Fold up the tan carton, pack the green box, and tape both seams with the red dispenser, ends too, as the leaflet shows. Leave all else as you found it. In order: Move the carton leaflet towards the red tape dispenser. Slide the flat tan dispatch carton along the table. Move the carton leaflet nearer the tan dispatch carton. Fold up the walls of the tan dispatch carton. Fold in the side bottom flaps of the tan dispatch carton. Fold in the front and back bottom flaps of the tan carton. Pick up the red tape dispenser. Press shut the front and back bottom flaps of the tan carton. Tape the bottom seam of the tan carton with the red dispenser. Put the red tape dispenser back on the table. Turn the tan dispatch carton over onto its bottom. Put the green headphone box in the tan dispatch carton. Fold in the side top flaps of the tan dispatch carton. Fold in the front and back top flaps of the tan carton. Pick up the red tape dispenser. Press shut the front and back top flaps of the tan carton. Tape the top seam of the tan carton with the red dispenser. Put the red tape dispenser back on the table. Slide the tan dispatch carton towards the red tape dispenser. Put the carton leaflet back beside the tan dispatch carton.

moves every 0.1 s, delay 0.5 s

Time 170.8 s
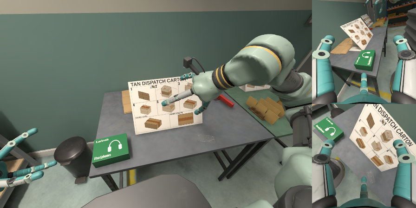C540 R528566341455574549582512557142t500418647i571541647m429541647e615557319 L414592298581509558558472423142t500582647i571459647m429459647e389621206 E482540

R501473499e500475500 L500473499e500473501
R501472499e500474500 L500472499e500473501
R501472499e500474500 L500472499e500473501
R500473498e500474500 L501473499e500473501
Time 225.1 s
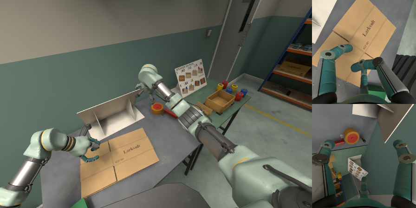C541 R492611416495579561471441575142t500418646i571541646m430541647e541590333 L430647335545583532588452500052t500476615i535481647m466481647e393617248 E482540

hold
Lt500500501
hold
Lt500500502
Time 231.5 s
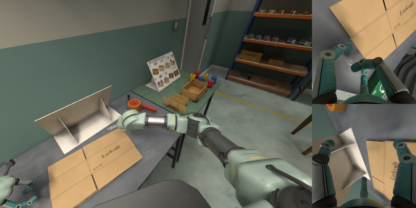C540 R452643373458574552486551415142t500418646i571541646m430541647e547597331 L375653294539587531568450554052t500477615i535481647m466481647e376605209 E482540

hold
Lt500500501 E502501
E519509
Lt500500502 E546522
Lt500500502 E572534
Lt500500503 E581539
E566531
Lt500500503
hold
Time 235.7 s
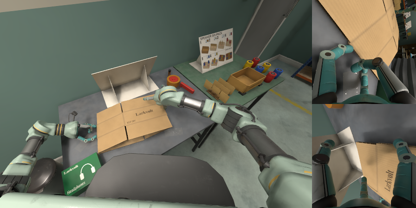C550 R507642385480574564459553425142t500418646i572539646m430541647e579594311 L414664339581551528548414517051t500476614i533482646m465482646e389616258 E503550

R507466505493506513500 L539497504501498499500t500500503i501486497m499487497e522516499
R505470505490511517500 L532496504501498499500t500501504i500486497m500486497
R500475503489513519500 L522498501501498496500i501490498m499490498
R495479500488515519500 L514501500502499493500i501497501m498496501
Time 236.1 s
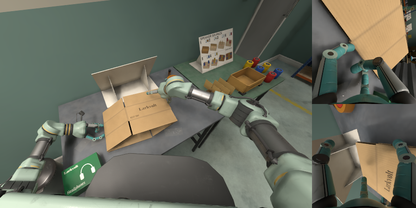C550 R512631388477574563462552424142t500418646i571539647m430541647e585587313 L425664340580552531548414519048t500476612i533486647m467485647e394621254 E503550

R489483496488515519500 L507503498504500490500i499506503m498504503
R486485494488515519500i497504500 L504503497505500488500i500513503m500514503
R484490492488515519500 L501503497505500488500i500514503m500514503
R483494491489515519500 L500500498504500489500t500499499i500514502m500514502
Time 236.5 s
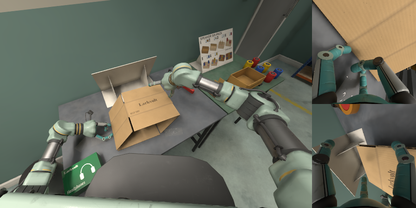C550 R515620390472576559453543423142t500418646i566541648m430541647e589580315 L437663342579551534547414519056t500476615i534475644m467475644e400626253 E503550

R482498489489515518500 L498498498504500490500i499511501m499510501
R481500488489515518500 L498498497504500492500
R481504486488515518500
R481508486489515518500 L499498498
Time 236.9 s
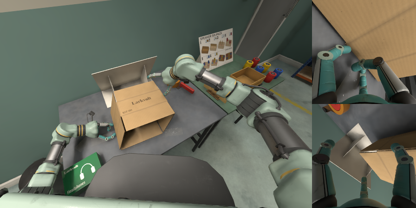C550 R512614390465577554433520428142t500418646i563543648m430541647e588578316 L440663342583542537539409517053t500477616i535478646m467478646e403628252 E503550

R480511485489515517500 L499498499501501499500t500501498i500486498m500486498
R478512484490514516500 L499498498
R475510483492510512500 L498498498t500500497i500486497m500486497
R472509484495506508500 L493499495i501487496m499490498
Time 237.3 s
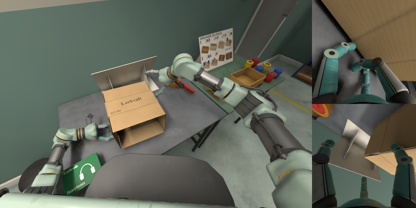C550 R505613387458576550420495440142t500418646i561545649m430541647e586581315 L439664342587530539527405513047t500477615i534490648m466491648e405629252 E503550

R469511483 L478500489t500500499i502489497m498491499
R465515483 L463501483t500501499i503491500m497493501
R465519483 L455502479t500502498i503496502m497496502
R468520485 L458502480t500503499i499503503m499501503
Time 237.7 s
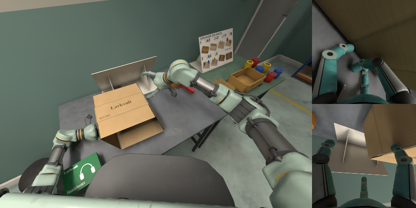C550 R498617382451573548414471458142t500418646i561545649m430541647e583587313 L438664341588527539525404511050t500477614i533481647m467482647e405629253 E503550

R479515490 L472502486i497508503m501504503e489492498
L486501492t500500503i497509502m502506502
Lt500498505i500501500m502501498
Lt500498505m500498497
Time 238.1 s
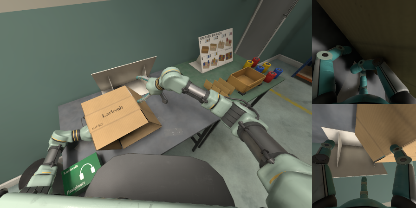C550 R487621377449572547414463464142t500418646i559544649m430541647e576592313 L432663339588527539525404510054t500476611i533476644m466477645e401627252 E503550

Lt500499504m500498498
Lm499498500
Lt500499500i501499500m498498501
Lt500500499m498497501
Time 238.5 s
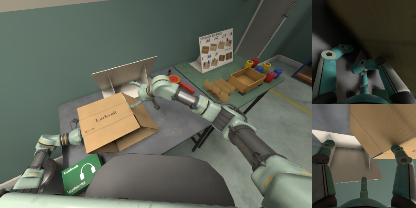C550 R479627373449572547414463464142t500418646i560546648m430541647e571596312 L422663334588527539525404510049t500479611i533482647m465481648e397624250 E503550

Lm497496501
R501499499 L501499499t500501500m498496501
hold
Lt500500498m499496501
Lt500499496m500497500
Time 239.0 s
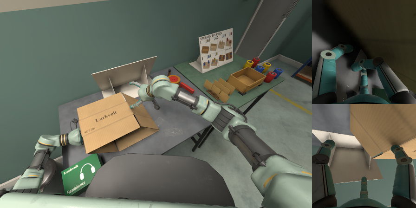C550 R479627373449572547414463464142t500418646i560546648m430541647e570596312 L422663334588527538525404511051t500477616i534481647m466481646e396624250 E503550

Lm501497499
L500498499498499499500m502497498
L499497499495499497500m503497498
L497495499492498495500t500500501
L496494499490498493500t500500502m500500499
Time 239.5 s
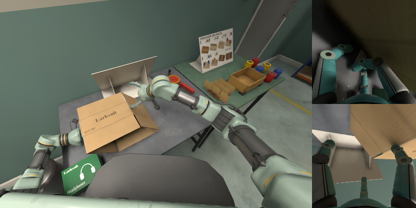C550 R479627373449572547414463464142t500418646i560546648m430541647e570596312 L422663334588527538525404511052t500477615i534480647m465480647e396624250 E503550

L496493499489498493500t500500503i500497500m498502501
L496493499489499493500i499496500
L496493498490499493500t500501503
L496494498490498493500i499496500m500501501
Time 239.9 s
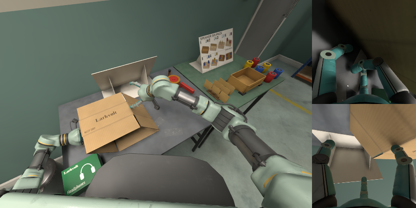C550 R479627373449572547414463464142t500418646i560547648m430541647e570596312 L421663334588527538524404513052t500476612i534481647m467479646e396624250 E503550

L496494498490498493500
L496494499489498493500i501497500m500501500
L496493499489498493500t500500499i502498500
L496493499489498493500t500500498i502500500
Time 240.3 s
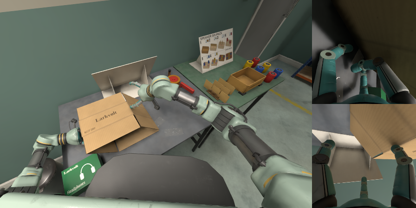C550 R479627373449572547414463464142t500418646i560546648m430541647e570596312 L420661334590525537516405526052t500476615i534480647m466479646e395622252 E503550

L496493498489498493500i503501500
L496493498490498493500i502503500
L496493499490498494500t500499497i500502500
L497493499490499493500t500500497i499500500
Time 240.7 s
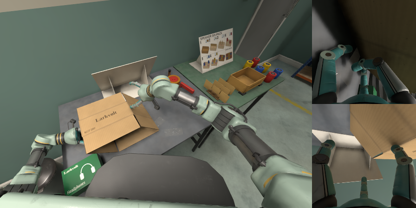C550 R479627373449572547414463464142t500418646i560546648m430541647e570596312 L418659334591521536507407537052t500477617i533479647m466480647e394621253 E503550

R501499499 L497493499490499493500t500500497
L497493499490499493500t500500499
L496493499489498494500i499500500
L496493498489498494500t500500501
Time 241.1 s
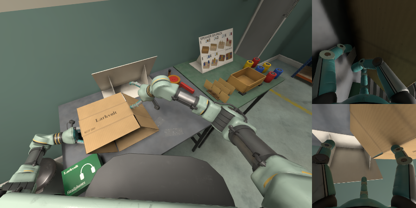C550 R479627373449572547414463464142t500418646i560546648m430541647e570596312 L416658334592518536498413549052t500477615i536480647m466480647e393620254 E503550

L496493498489498493500
L496493498490498493500t500500502
L497493499490498493500t500500502
L497493498490498493500t500500502
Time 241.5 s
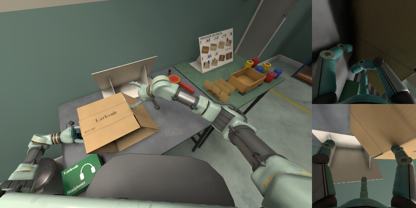C550 R479627373449572547414463464142t500418646i560546648m430541647e570596312 L415656333593515535490420560052t500477612i535480647m466480647e392619256 E503550

L497493498490498493500t500500503
L496493498490499493500
L496493499490499493500e502499506
L496493499490499493500
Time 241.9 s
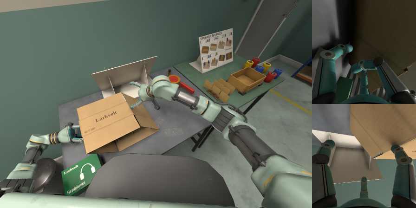C550 R479627373449572547414463464142t500418646i560546648m430541647e570596312 L413654333593512535482430569052t500477613i534480647m466480647e391618256 E503550

L497493499489498493500t500500499
L497493498489498494500t500500498
L497493498490498494500t500500499
L497493498490498493500t500500499m498501501
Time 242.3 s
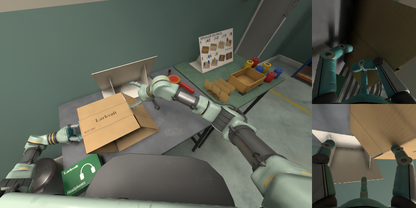C550 R479627373449572547414463464142t500418646i560546648m430541647e570596312 L412652333593508536475441577052t500477616i534480647m466480647e391618257 E503550

L496493499490498493500t500500497m497501501
L496492499490498493500m496502501
L497492499490498493500t500500497m495502501
L497492498490498493500m494502500
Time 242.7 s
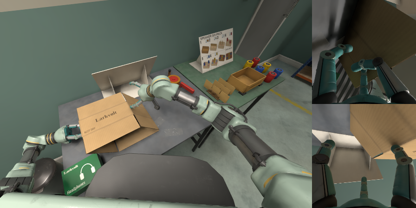C550 R479627373449572547414463464142t500418646i560546648m430541647e571596312 L410650333593505537469454583052t500477616i534480647m467480646e391618257 E503550

R506500501 L499493499491499494500
R516500505 L502495500
R527503510 L509497503t500500501m498499499
R535507514 L519498506m501498499
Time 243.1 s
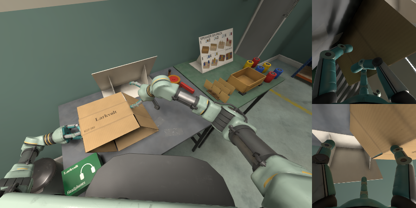C550 R479627373449572547414463464142t500418646i559546649m430541647e571596312 L408648333592502539464467587052t500477613i534480647m467480647e390617257 E503550

R537504515 L530498511t500500502m503497499
R538495515 L539499515t500500502m503499500
R538486515 L544498517t500500503e526519503
R540484516 L545498518t500500503m501501501
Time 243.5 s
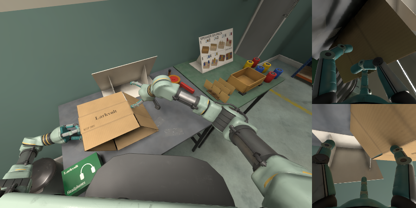C550 R481627374449572547414463464142t500418646i558546649m430541647e572596312 L407647333592500540461479590053t500477611i534480647m463482647e390617256 E503550

R541487517 L544498517
R542491517 L543498517
R534503513 L536499514m501500501
R522519508 L523499509t500500499m503500501
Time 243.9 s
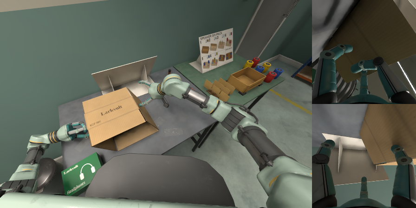C550 R493629379449572547414463464142t500418646i560547648m430541647e580595310 L415647337592500540461479590053t500477613i534480647m465479646e394621256 E503550

R510536502 Lt500500498m504500501
R503544499 Lt500500499
R500539498 Lm504500499
R499523498 Lm502500498
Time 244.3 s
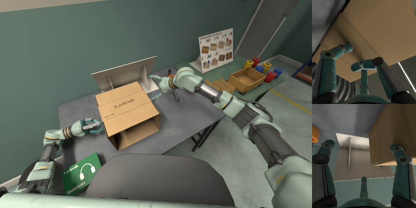C550 R507624385449572548414463464142t500418646i560543649m430541647e589591310 L430647343592500540461479590053t500477616i534480647m465480647e403627257 E503550

R499509498 Lt500500498
Lt500500497i501500501m498500499
Li502500501m497500500
Lm497500501
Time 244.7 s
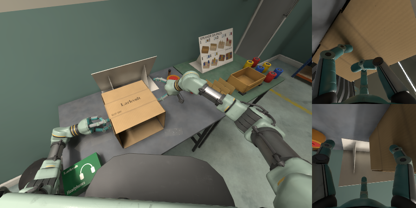C550 R512634388449572547415463464141t500418646i558544649m430541647e590594307 L436647346592500540461479590052t500477615i534480646m467480648e406628258 E503550

R495499505500498500500 L501498499500497500500i503500501
R486500517500493500500 L500498499500493500500t500500501
R481499521500492500500 L501498499500491500500i504500501
R483499514500494500500 L503499501t500500502
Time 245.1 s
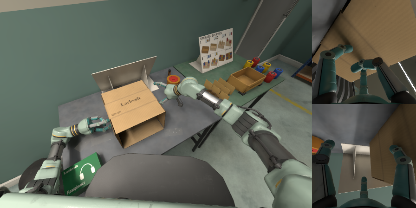C550 R512640388449572547415463464141t500418646i558544649m430541647e589597306 L436647345592500540461479590050t500477613i534480646m469480646e406629258 E503550

R489496503 L505496502t500500502
R494491498 L506491502t500501503i502499500m499499500
R500482497 L509482501497499498500i501499500m499499501e507503500
R507471496 L513472501492500495500i498498499m497499501e509504498
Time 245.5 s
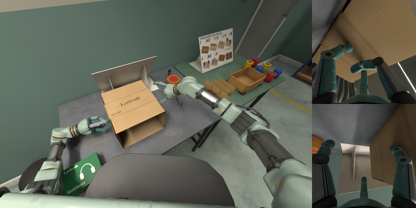C550 R511640390448572546415463461141t500418646i559543649m430541647e586596308 L435647346591500543458479589052t500477612i534480647m466480646e406629256 E503550

R515464495500501502500 L519467500485500491500i496499499m496499501
R521463494500502502500 L525468500479501488500
R525466495 L529472500475501486500
R527470495500502501500 L530475501474502486500
